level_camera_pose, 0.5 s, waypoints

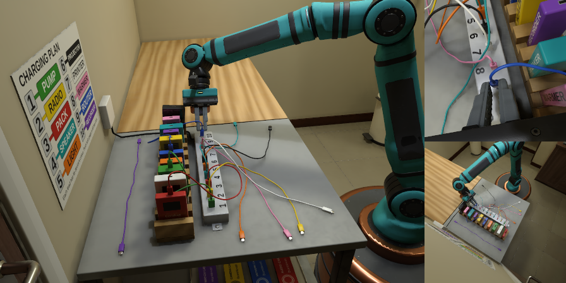R -55 516 917, 3 80 -60, -100 -2 -8, 11. Base. Camera 1399, -2 53 85, 100 4 0
R486629479503580440400498492011 B500500500

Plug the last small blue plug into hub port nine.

R487631479503580441400497491000
